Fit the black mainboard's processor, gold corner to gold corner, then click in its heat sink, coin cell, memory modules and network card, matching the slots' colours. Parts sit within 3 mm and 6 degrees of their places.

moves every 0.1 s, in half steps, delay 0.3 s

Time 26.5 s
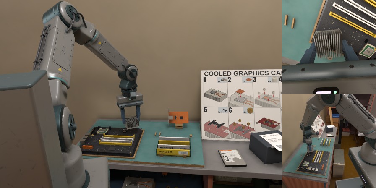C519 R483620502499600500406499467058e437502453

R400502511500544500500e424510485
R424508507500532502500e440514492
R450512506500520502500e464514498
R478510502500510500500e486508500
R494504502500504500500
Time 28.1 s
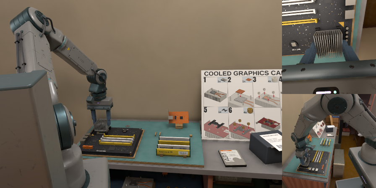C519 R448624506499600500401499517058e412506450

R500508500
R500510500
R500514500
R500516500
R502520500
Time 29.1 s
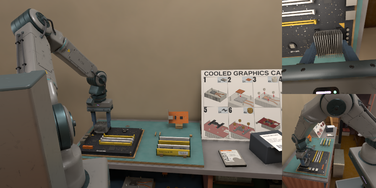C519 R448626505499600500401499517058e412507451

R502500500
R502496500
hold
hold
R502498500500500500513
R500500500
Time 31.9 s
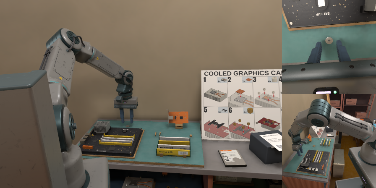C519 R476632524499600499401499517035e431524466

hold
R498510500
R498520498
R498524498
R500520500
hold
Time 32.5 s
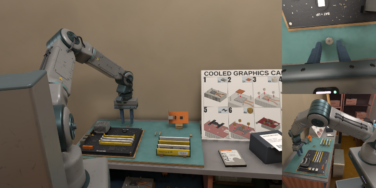C519 R476633524499600500401499517035e431524466

hold
R500500500
R500500498500500500482
hold
R500500500
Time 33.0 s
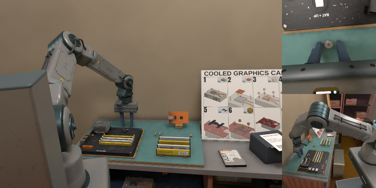C519 R476637524499600500401499517035e431526467

hold
hold
R500500500500500500497
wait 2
R500482496
R500464488
R498452464
R494456438
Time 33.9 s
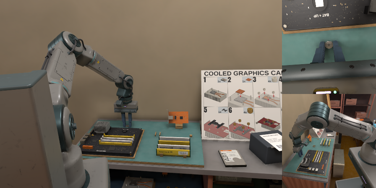C519 R476637524499600500401499517019e431526467

R493474418e482440464
R493494416e484452468
R497510434
R498514458
R498510480
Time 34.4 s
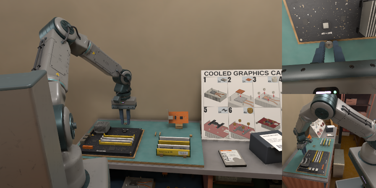C519 R475628511499600500401499517019e429514460

R498506492
hold
hold
hold
R500504500
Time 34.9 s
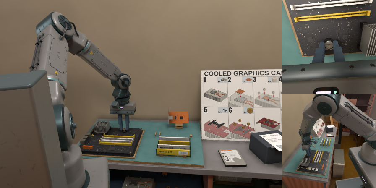C519 R474630503499600500401499517019e428510458

R500508500
R500510500
R500508500
hold
R500502500
hold
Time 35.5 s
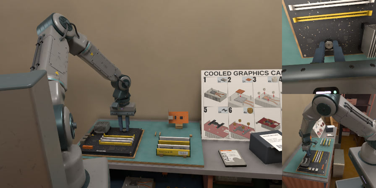C519 R474631503499600500401499517019e428511458

hold
R500502500500500500505
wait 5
R500494500
R500490500
R500490500
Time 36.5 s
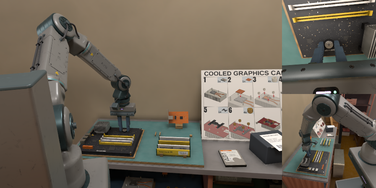C519 R474632503499600500401500517024e428511458

hold
R500498500
R500500500500500500486
hold
R500500500
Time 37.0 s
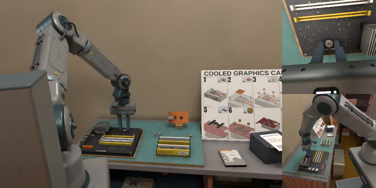C519 R474630503499600500401499517024e428510458

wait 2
R500502500
R500506500
R500510500
R500514500
R500514500
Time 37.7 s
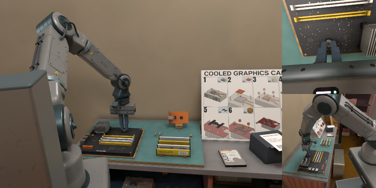C519 R474630503499600500401499517010e428510458

R500518500
hold
hold
R500506500
R500496500
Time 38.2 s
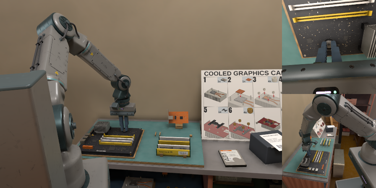C519 R474631503499600500401499517010e429511458

R500494500
hold
hold
hold
R508482494500508500500
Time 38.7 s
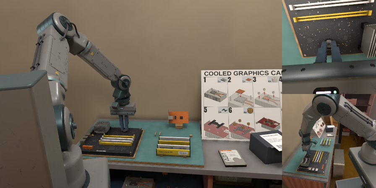C519 R474631503499600499401499517010e428511458

R520468484500518500500
R548464468500540500500e508484490
R574474451500562500500e518492496
R594486441500578500500e530500504
R599496437500582500510
R601502437498584500500
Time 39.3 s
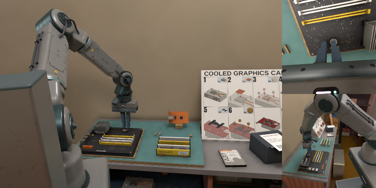C519 R477627501499600500403499525010e429508456

R601504437498584500500
R601502435500584500500
R601502435500584500500e554526516
R596502439500580498500e552530516
R586504447500572498500e552532514
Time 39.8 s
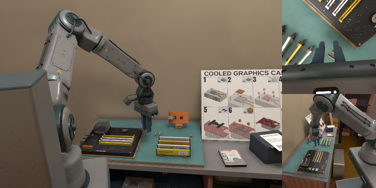C519 R503624485500600499447500585020e439510458

R564508459500556500500
R544512472500536500500
R520510488500518500500
R506506496
hold
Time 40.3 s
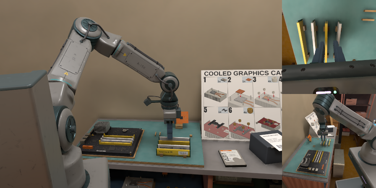C519 R524625471500600500505500600020e452516462

hold
hold
R500512500
R500526498
R500532498
R502526500
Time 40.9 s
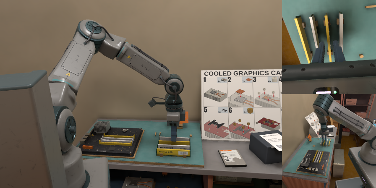C519 R528627469500600500517500598020e455518462

R500514500
R500506500
hold
hold
R500500500500500500480
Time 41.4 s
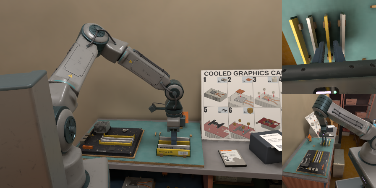C519 R528632469500600500517500599020e457521463

hold
hold
hold
hold
hold
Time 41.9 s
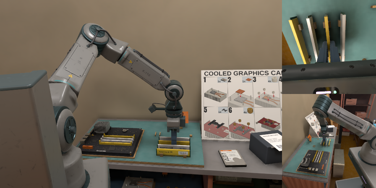C519 R528633469500600500517500599005e457521463

R498480500500498500500
R494460502500492500500
R480436506500468500500e468456482
R462430510500442500500e458444472
R446442518500420500500e456440466
R438464520500408500500e462444464
R436482521500402500500e470454468
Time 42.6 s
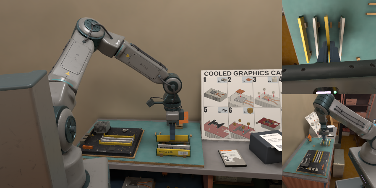C519 R527626469500600500508500600005e454516461

R434494521500400500500
R434502521500400500500
R434506523500400500500
R436506523500400500500e486476478
R436508521500400500500
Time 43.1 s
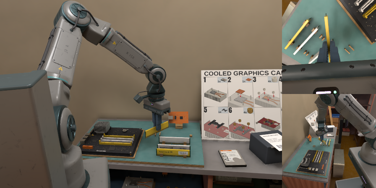C519 R510617475500600500429500570005e445503453

R436508521500400500500
R436506521500400500500
R434506521500400500500
R434508521500400500500e492486486
R436508523500400500500e492490490
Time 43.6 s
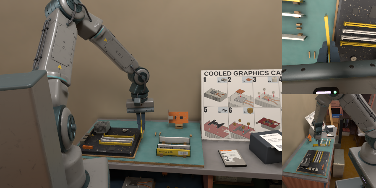C519 R493619480500600500400500491005e442496447

R436508523500400500500e496492492
R440508522500404500500e498494492
R446508518500414500500
R458512514500436502500
R472514510500458502500
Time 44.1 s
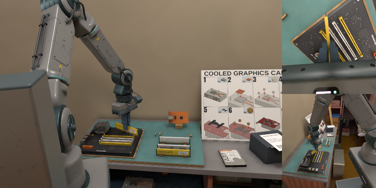C519 R478621485500600500437500423005e441493443

R488512506500478500500
hold
R498500500
hold
hold
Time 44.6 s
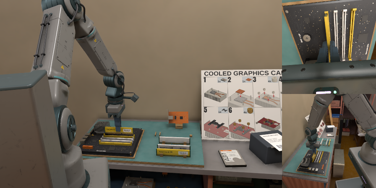C519 R469624489499600499482499402005e441493443

hold
R500504498
R500508498
R500512500
R500512500
R500512500
R500514498
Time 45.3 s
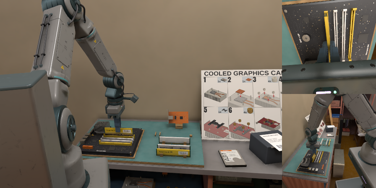C519 R469624488500600499483499401005e441493444

R500516498
R500518498
R500518498
R500522498
R500522498
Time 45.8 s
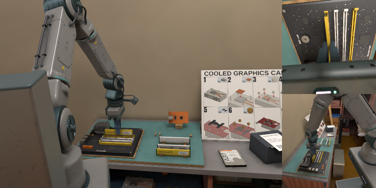C519 R469626488500600500483500401005e442494445

R500524498
R500526498
hold
hold
R500508500
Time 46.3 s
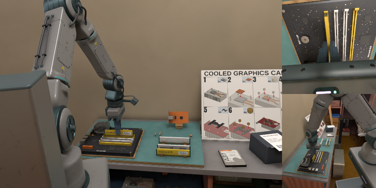C519 R469628488500600500483500401005e442495445

R500500500
R500498500
R500496500
hold
hold
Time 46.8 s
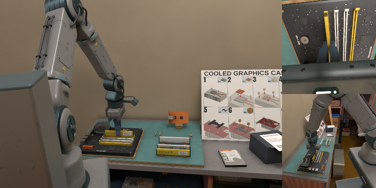C519 R469628488500600499483499401005e442495446

R500498500500500500510
R500500500500500500505
hold
hold
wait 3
R500474498
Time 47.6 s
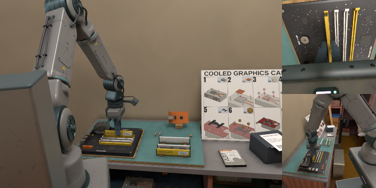C519 R469628489500600499483499401010e442495446

R506450498
R538448492e508474472
R574468485e532488486
R606492479e554502498
R616506477500500502510e566512505
R618514477
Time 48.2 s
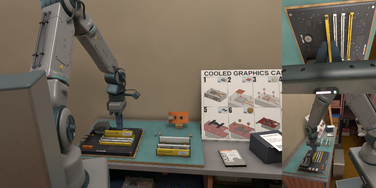C519 R471620488500600500483500401010e442491441

R618514479
R618514477
R616514475
R614514479
R604514481
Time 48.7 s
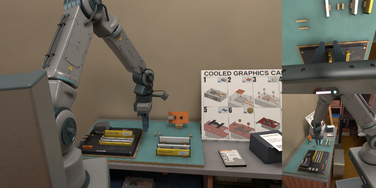C519 R502621482499600500483499401020e458494442

R578516485e546528506
R552518490
R524512496
R508506498
hold
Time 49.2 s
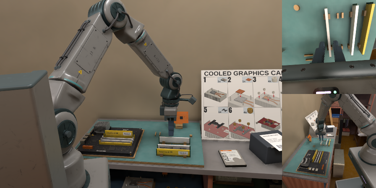C519 R527626477498600500483499401020e475501443

hold
hold
R498514500
R498526500
R498532500
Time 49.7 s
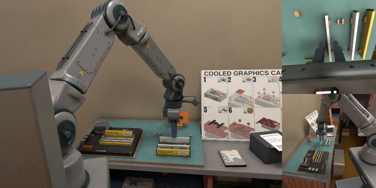C519 R529627477499600500483500401020e477503443

R500526500
R500514500
hold
R500500500
R500500500500500498480
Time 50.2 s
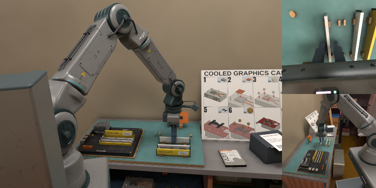C519 R528632477499600500483500402020e479506445

R500500500
R500500500500500500500
hold
hold
hold
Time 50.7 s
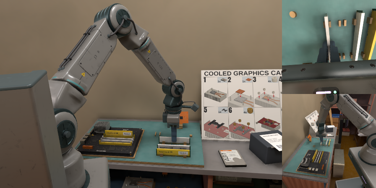C519 R529633477500600500483500401005e479506445

R500480500
R496458500500506500500
R478438502500534500500
R456436504500564500500
R440448508500586500500e420466503
R432466507500598500500e418478511
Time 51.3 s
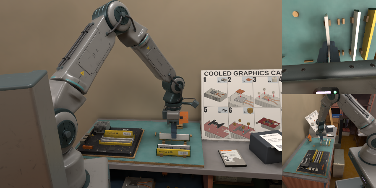C519 R529629477499600500482500402005e478504444

R430480507500602500500e420486513
R430484507500604502500e422492511
R430486507500604502500
R430486509500604500500
R430486507498604500500
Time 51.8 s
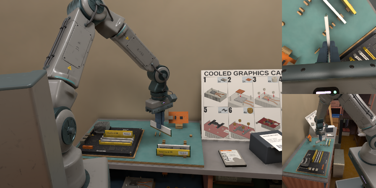C519 R513617479500600500416500445005e460497445

R430486507498604502500
R432486507500604502500e420504503
R432486507500604500500e416508501
R430488507500604500500e414510499
R430492507498604500500
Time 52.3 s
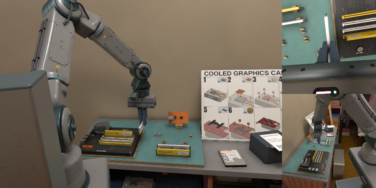C519 R497614480500600500403500524005e440495446

R432498507500606500500
R432508507500604500500
R438532508500596500500e432540509
R446554506500582502500e442552522
R466560506500552502500e466546524
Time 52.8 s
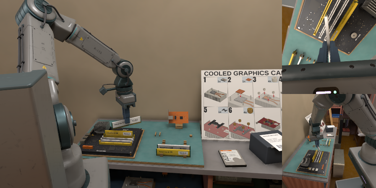C519 R478611483501600500468500595005e419498446

R484548502500524500500e490530520
R498528500500508500500
hold
hold
hold
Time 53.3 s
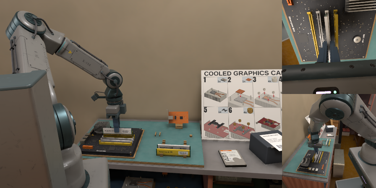C519 R469623484501600500517500599005e407508450

R500502500
R500504500
R500508500
R500510500
R500512500
R500512500
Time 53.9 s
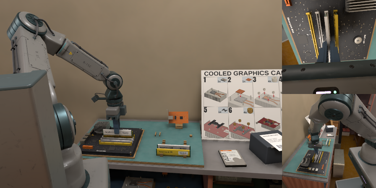C519 R469624484500600500517500599005e408509450

R500514500
R500518500500500500500
R500520500
R500520498
R500524500
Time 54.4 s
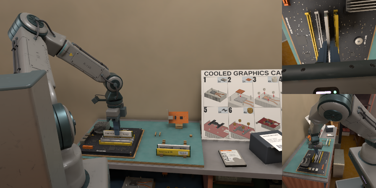C519 R469625484501600500517500599005e408510451

R500524500
R500526500
R500528500
R500530500
hold
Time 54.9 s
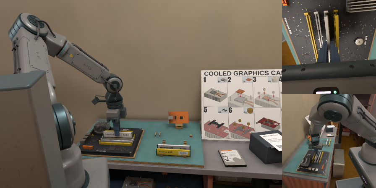C519 R469626484501600501517499599005e408510452

R502502502
R500502500
hold
hold
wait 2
R500506498
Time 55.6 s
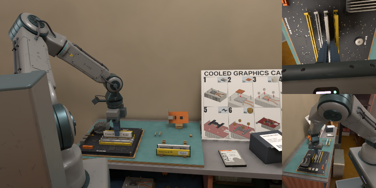C519 R469626484501600500517500599005e409510451

R500510496
R500514496
R500518496
R500522496
R500524498
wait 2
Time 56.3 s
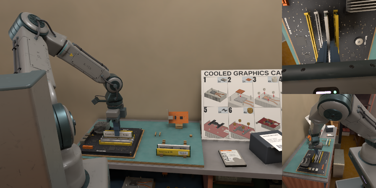C519 R469626484501600501517499599005e409509451

R500512496
R500504496498500500510
R500500496498500500505
hold
R500498500
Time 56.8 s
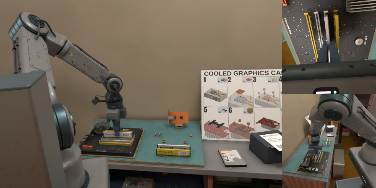C519 R469626484501600501517499599005e409510451

hold
hold
R500490500
R500480500
R500474500
R500478498
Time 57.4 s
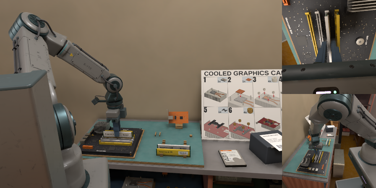C519 R469626483501600500517500599010e409509451

R500486502
hold
hold
hold
R500502500500500500490
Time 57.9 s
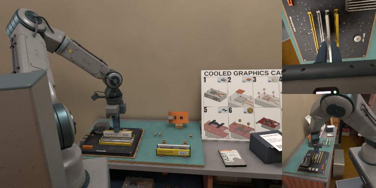C519 R469621483501600500517500599010e408507449

hold
hold
hold
hold
hold
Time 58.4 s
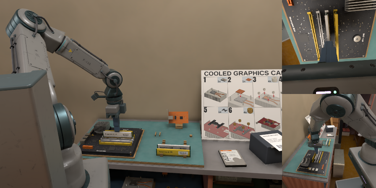C519 R469621484501600500517500599000e408507449

R500502500
R500506500
R500510500
R500510500
R500508500
hold
R500512500
R500514500
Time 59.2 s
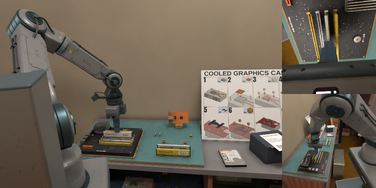C519 R469622484501600500517499599000e408507449

R500518500e496514510
R500522500
R500524500
R500528500
R500530500
R500532502
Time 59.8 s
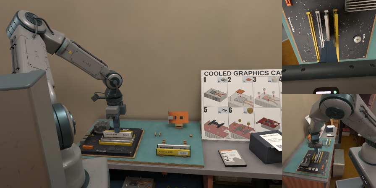C519 R469622484501600501517499599000e408508450

R500534502
R500536502
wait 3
R500538502
hold
hold
R500514502
